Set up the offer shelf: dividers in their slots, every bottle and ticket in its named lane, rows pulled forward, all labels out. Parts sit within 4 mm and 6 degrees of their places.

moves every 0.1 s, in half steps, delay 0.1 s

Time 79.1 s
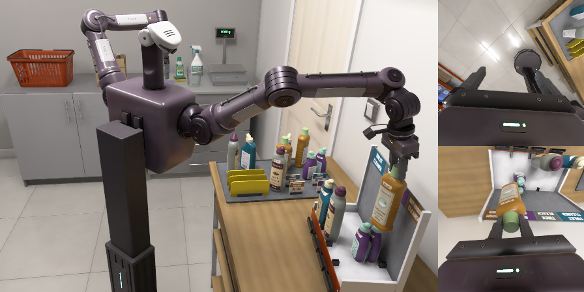C527 R636637473521598502491499600032e544575484 L430625672500600500580500440110e377559618

R491578462499528498500e500536457
R489594477502528499500e501544454
R489600487503528501500
R489590494500526500500
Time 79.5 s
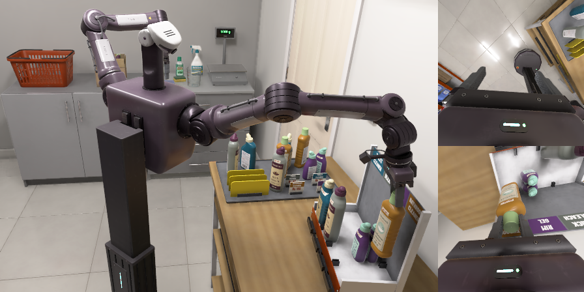C527 R635656465521598498513500599032e544583475 L429626672500600500580500440110e377559618

R490576497500522500500
R491550499500514500500
R491528499500508500500
R491508499500504500500
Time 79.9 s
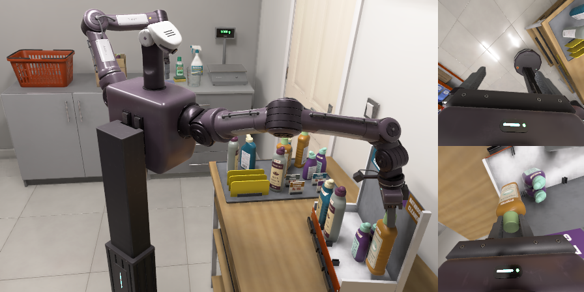C527 R634672464520598494527500596032e545591469 L430626672500600500580500440110e377559618

R493498499
hold
hold
R502502499
